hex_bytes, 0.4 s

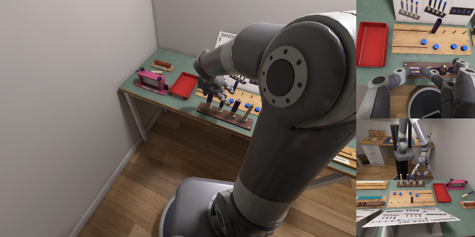R 174 559 567, 25 87 42, 89 -4 -46, 23, tips 0 -24 175, 30 99 175, 0 23 177, -30 102 174. Base. Camera 715, 0 82 58, 100 0 0

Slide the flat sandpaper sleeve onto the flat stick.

7D1800856800800800F16800800800800800800800800800800800800800800800
